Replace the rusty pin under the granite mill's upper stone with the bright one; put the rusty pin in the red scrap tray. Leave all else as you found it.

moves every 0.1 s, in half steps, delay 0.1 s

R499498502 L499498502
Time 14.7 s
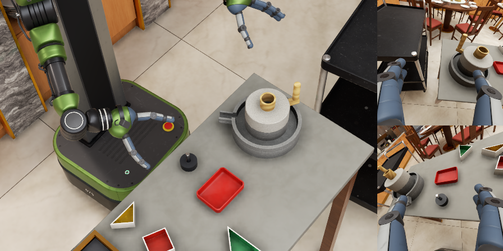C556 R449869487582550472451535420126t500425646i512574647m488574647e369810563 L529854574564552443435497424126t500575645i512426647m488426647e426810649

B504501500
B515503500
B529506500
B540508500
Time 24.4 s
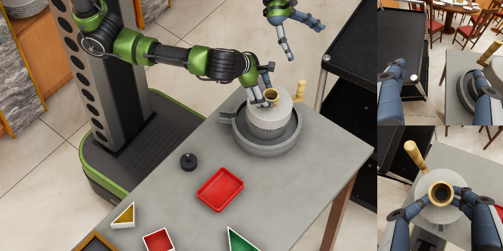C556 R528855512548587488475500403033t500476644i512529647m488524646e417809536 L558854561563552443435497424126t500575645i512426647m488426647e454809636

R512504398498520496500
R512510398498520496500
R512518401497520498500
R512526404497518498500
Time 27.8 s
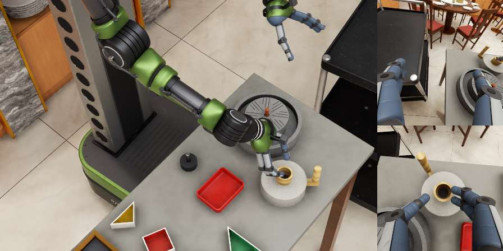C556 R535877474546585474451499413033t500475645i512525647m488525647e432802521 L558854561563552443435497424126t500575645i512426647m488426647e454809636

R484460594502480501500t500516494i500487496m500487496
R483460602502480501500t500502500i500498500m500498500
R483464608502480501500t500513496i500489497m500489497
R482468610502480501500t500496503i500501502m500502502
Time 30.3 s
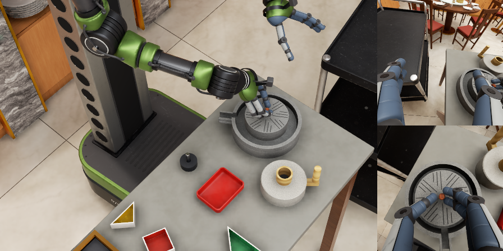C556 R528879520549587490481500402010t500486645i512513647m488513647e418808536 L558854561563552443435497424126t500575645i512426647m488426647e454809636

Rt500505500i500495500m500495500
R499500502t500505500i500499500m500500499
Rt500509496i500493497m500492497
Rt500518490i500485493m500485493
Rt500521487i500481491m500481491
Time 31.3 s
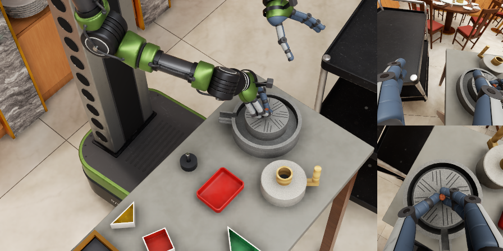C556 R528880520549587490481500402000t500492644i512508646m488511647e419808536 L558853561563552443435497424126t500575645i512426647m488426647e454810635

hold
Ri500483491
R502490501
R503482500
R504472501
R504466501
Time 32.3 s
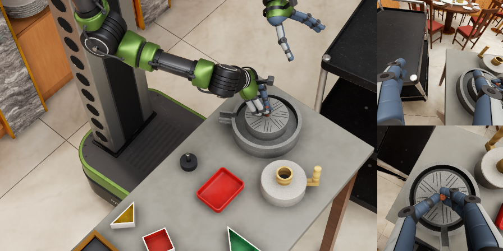C556 R528877519548587490481500402000t500493644i512508646m488511647e418808536 L558853561563552443435497424126t500575645i512426647m488426647e454809636

hold
R502488501t500516491i500486493m500481491
R503486502t500513494i500489495m500484493
R503484502t500510495i500491496m500486494
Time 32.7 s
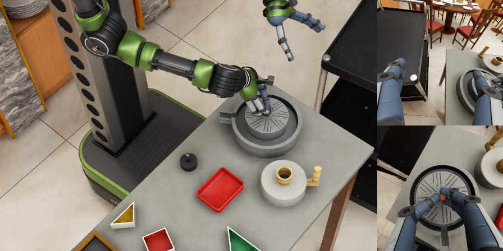C556 R528876519548587491481500402000t500493644i512508646m488511647e418808536 L558854561563552443435497424126t500575645i512426647m488426647e454809636

R502480501t500509496i500492496m500487494
R502478501t500508497i500493497m500488495
R500474500t500507497i500494497
R500472500t500507497m500489495
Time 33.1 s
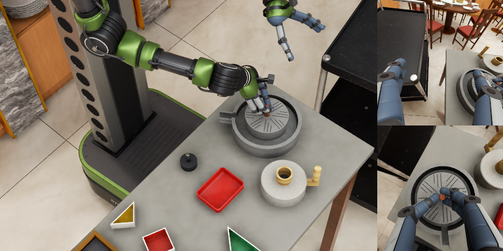C556 R528875520548587491481500402001t500492645i512508646m488511647e418809536 L558854561563552443435497424126t500575645i512426647m488426647e454809636

R500474500t500507497i500495497m500490496
R497486500i500496498m500494498
R497492500t500504498i500498499m500496499
hold
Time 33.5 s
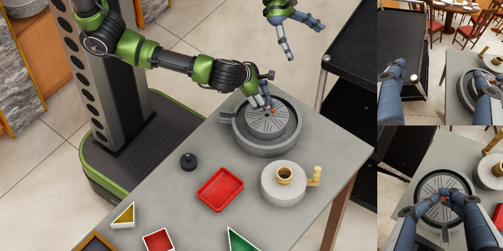C556 R529871520549587490481500402000t500493644i512506645m488509646e418809536 L558853561563552443435497424126t500575645i512426647m488426647e454809636

hold
hold
R496486499t500503499
R494474495500502500500i500499500m500496499
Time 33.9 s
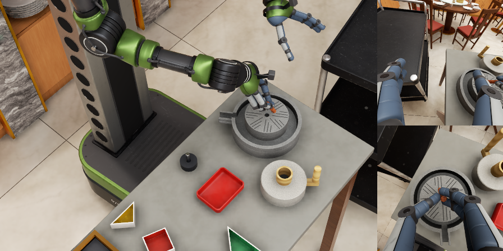C556 R529871519549587490481500402000t500493644i512507645m488509646e417809536 L558854561563552443435497424126t500575645i512426647m488426647e454809636

R483474480500508500500t500502500
R470482460500514500500m500497499
R451494433500522500500
R438500410498526499500
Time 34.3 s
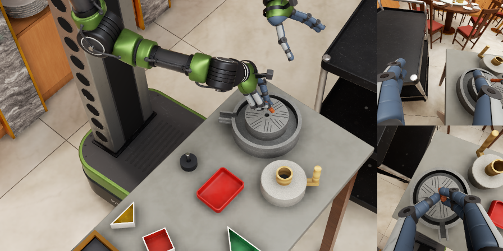C556 R526867517549587489477500403000t500492645i512507646m488509647e415809537 L558854561563552443435497424126t500575645i512426647m488426647e454809636

R427508394498530499500m500496499
R425514388498530499500
R423518386498530499500
R423522386498530499500
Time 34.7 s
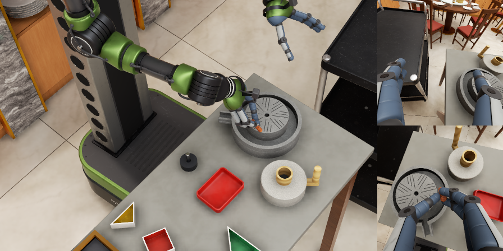C556 R514869498547586480461500408000t500492645i512507646m488509647e408810538 L558853561563552443435497424126t500575645i512426647m488426647e454809635

R422528388498530499500
R423534389498530499500t500504498i500498499m500495498
R427542394497530498500i500497499
R432550404498528499500
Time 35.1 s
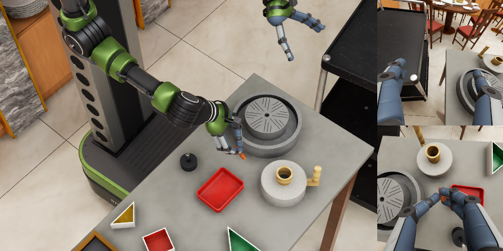C556 R502874478543586472446501416000t500492645i512507646m488509647e406810537 L558854561563552443435497424126t500575645i512426647m488426647e454810635

R447554427498524499500
R465550453497518500500
R481536478
R492518491
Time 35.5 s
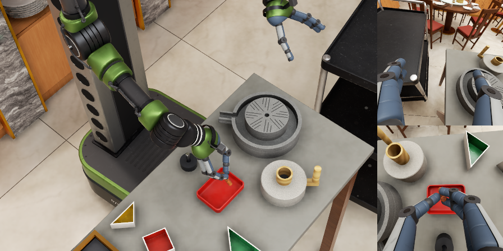C556 R494883466540585467435500424000t500492644i512507646m488509647e407810535 L558853561563552443435497424126t500575645i512426647m488426647e454810635

Rt500503499i500498499m500496498
Rt500502500i500499500
Rm500497499
Rt500502499
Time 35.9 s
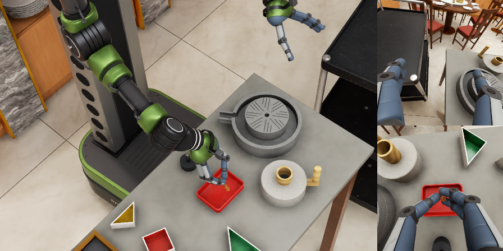C556 R493884466539585465435500424000t500492645i512507646m488509647e407810535 L558853561563552443435497424126t500575645i512426647m488426647e454809636

hold
hold
hold
R500498503
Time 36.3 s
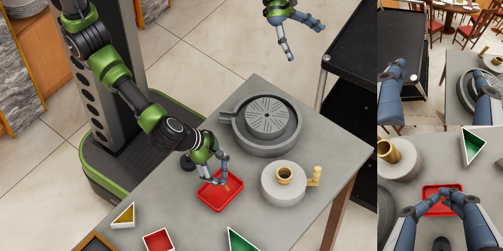C556 R493884466539585465435500424000t500492645i512507646m488509647e407810535 L558853561563552443435497424126t500575645i512426647m488426647e454809636

hold
hold
hold
R500514503
R500530503
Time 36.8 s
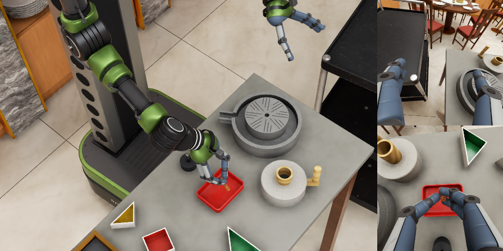C556 R494884466539585465435500424000t500492645i512507646m488509647e407810534 L558853561563552443435497424126t500575645i512426647m488426647e454809636

R499542504m500496499
R496546505
R488542513
R480538520
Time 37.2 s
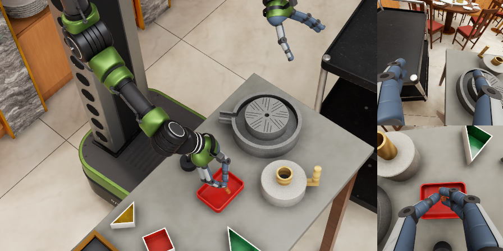C556 R494890466539585465435500424000t500492645i512507646m488509647e408810533 L558853561563552443435497424126t500575645i512426647m488426647e454809636

R476534522
R477534520
R485526514t500499500i500502500m500499499
R491516508t500494501i500509502m500503499
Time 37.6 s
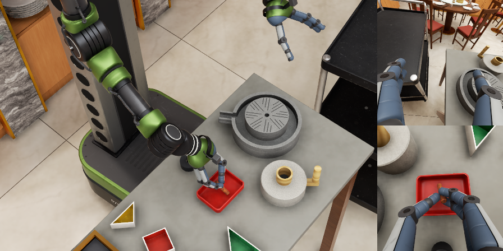C556 R490896469540585465435499424000t500492645i512503644m488511648e407810534 L558853561564552443435497424126t500575645i512426647m488426647e454809635

R496506502t500491501i500515504m500505498
R497500500t500491500i500517504m500504498
R497496500t500494500i500518504m500502497
Ri500508502m500501499
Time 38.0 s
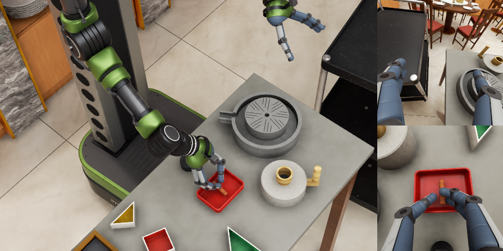C556 R490898470539585465435500424013t500484646i512511645m488517647e407810534 L558854561563552443435497424126t500575645i512426647m488426647e454810635

R499494502i500502500
Ri500498500
hold
hold
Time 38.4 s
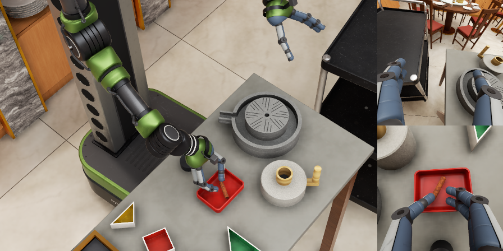C556 R490897470539585465435500424020t500481645i512519647m488518646e407810535 L558853561564552443435497424126t500575645i512426647m488426647e454809636

hold
R499484502
R499468502
R495460504502500501500
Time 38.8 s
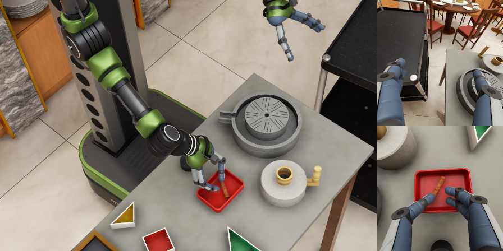C556 R490897470539585465435500424019t500481645i512518647m488518646e407810535 L558854561563552443435497424126t500575645i512426647m488426647e454810635

R490460510506500505500
R475458523512500511500
R460454540517498518500
R441452558519496524500
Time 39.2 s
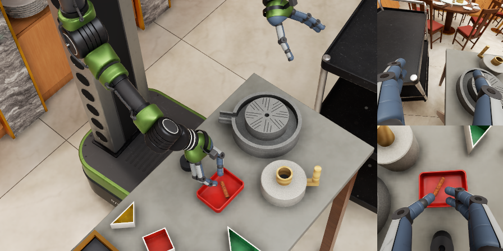C556 R488889472536588469435500424019t500481645i512517647m488518646e403810539 L558853561563552443435497424126t500575645i512426647m488426647e454809636

R430454570524496528500
R425462576524496531500
R427472573525498529500
R442492557521498526500
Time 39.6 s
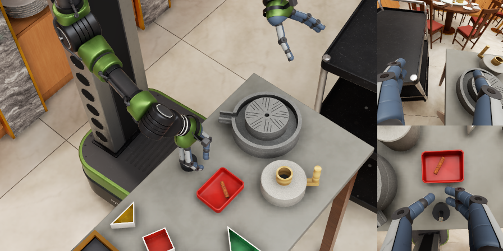C556 R476883483522596481436500423019t500481645i512517647m488518646e398810545 L558853561564552443435497424126t500575645i512426647m488426647e454809636

R461508538516498519500
R480512520
R490508510
hold
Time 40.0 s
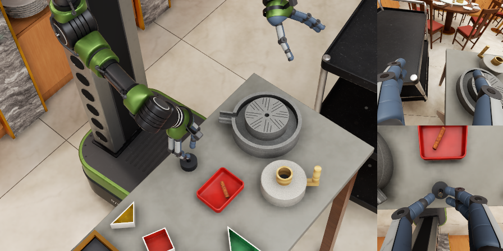C556 R470883489513599489437500422019t500481645i512517647m488518646e397810546 L558854561563552443435497424126t500575645i512426647m488426647e454810635

hold
hold
hold
hold
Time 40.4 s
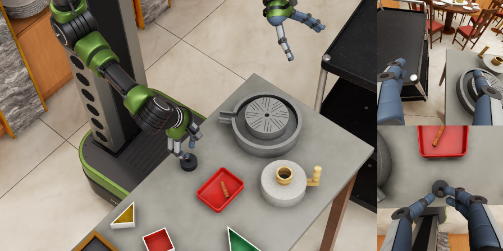C556 R469883490512599490437500422019t500481645i512517647m488518646e397810546 L558853561563552443435497424126t500575645i512426647m488426647e454810635

R499508504
R498518506
R498528506
R499534504t500504500i500496500m500497500
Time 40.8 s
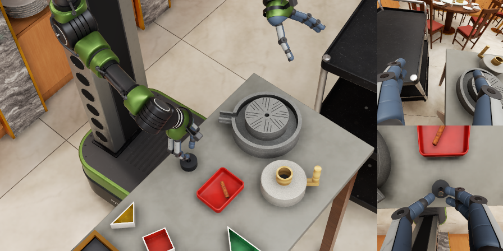C556 R469885490512599490437500422019t500481645i512517647m488518646e397810546 L558854561563552443435497424126t500575645i512426647m488426647e454810635

R500534503t500505500i500495500m500496500
R499530502i500495500
R499520502t500505500i500495500m500496500
Rt500505500i500495500m500496500
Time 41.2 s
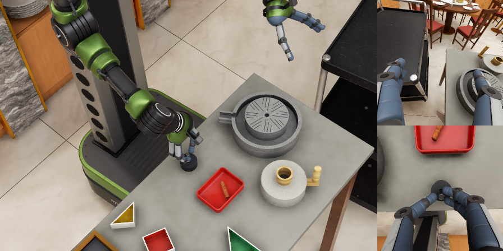C556 R469891491512599490437500422010t500486645i512512647m488514646e398810545 L558853561563552443435497424126t500575645i512426647m488426647e454810635

Rt500505500i500494500m500496500
Rt500505500i500494500m500496500
Rt500499500i500499499m500496500
Rt500502499i500498499m500499500
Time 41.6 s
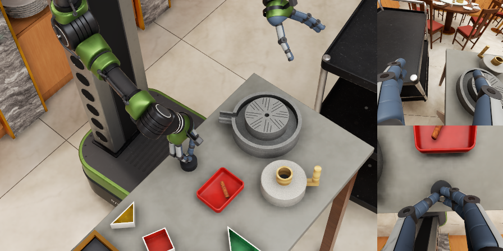C556 R469892491512599490437500422002t500490646i512508647m488511647e398810545 L558853561563552443435497424126t500575645i512426647m488426647e454810635

Rt500503498i500497498m500499499
hold
Rm500498499
Rt500503499
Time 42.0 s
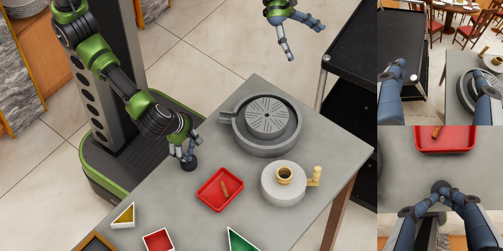C556 R469892491512599490437500422002t500491645i512508646m488511646e398810545 L558854561563552443435497424126t500575645i512426647m488426647e454810635

hold
hold
R499484502
R499470502
R499458502
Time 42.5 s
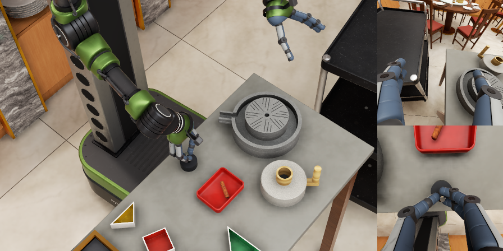C556 R469891491512599490437500422001t500491645i512508646m488511646e398810545 L558853561563552443435497424126t500575645i512426647m488426647e454810635

R499458502
R499468502
hold
hold
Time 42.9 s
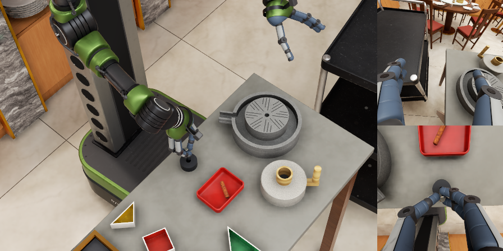C556 R469884491512599490437500422001t500491645i512508646m488511646e397810547 L558853561563552443435497424126t500575645i512426647m488426647e454810635

hold
hold
hold
R497498500
R497500500
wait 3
R512488507500496500500
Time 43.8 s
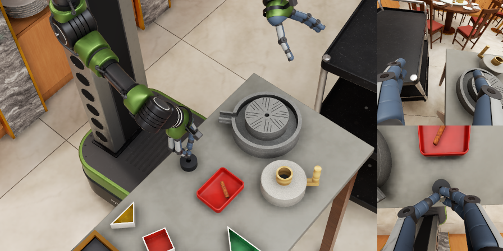C556 R469884491512599490437500422001t500491645i512508646m488511646e397810547 L558853561563552443435497424126t500575645i512426647m488426647e454810635

R528476516500490500500
R558464529500484500500
R581456542500478500500
R601452549500476500500
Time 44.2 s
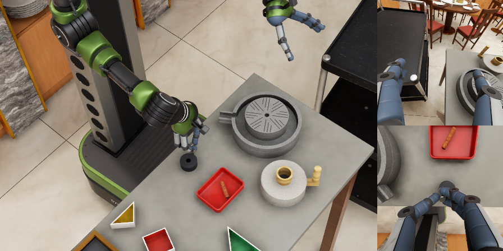C556 R477880495513599491443499418001t500491645i512508646m488511646e399810544 L558853561564552443435497424126t500575645i512426647m488426647e454810635

R607452554501474498500
R613454556501474498500
R614456559501474498500
R615458557501476498500
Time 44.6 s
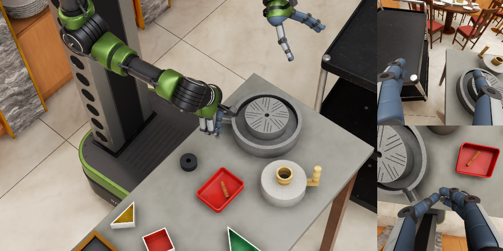C556 R493873502514599492454499411001t500491645i512508646m488511646e405810540 L558854561564552443435497424126t500575645i512426647m488426647e454810635

R617462558501476498500
R618468559500474500500
R617478558500472500500
R606494553500474500500
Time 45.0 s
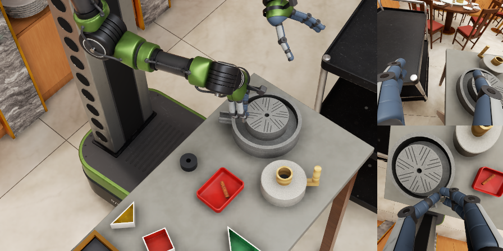C556 R513868512515599494468499405001t500491645i512508646m488511646e418808534 L558853561564552443435497424126t500575645i512426647m488426647e454809636

R589510545501476498500
R559524532501484498500
R530528517501490498500
R510522507
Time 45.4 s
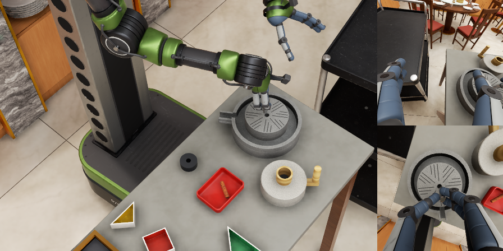C556 R527870519515599496480499402001t500491645i512508646m488511646e433804531 L558854561563552443435497424126t500575645i512426647m488426647e454809636

hold
hold
hold
hold
hold
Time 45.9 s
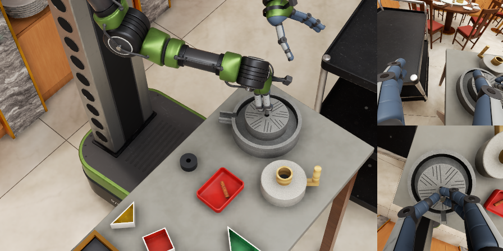C556 R528872520515599497481500402001t500491645i512508646m488511646e435803531 L558854561563552443435497424126t500575645i512426647m488426647e454809636

R497498500
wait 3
R497504500
R497510498
R497514498
R498512499
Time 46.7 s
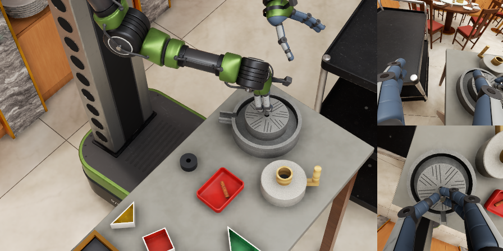C556 R528873519515599497481500402001t500491645i512508646m488511646e435803531 L558854561563552443435497424126t500575645i512426647m488426647e454809636

R499508502
R500504503m500498499
R500502503t500499500i500501500m500501500
Rt500494500i500506500m500504500
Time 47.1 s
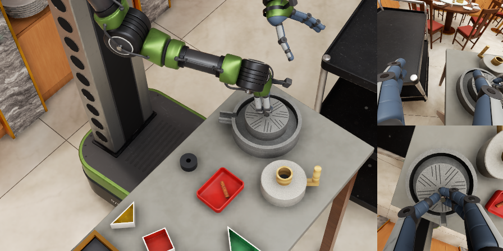C556 R528874519516599497481500402001t500491645i512507646m488511646e435803531 L558853561563552443435497424126t500575645i512426647m488426647e454809636

Rt500491501i500510501m500506501
Ri500510500m500506500
Rt500495500m500504500
Ri500503500
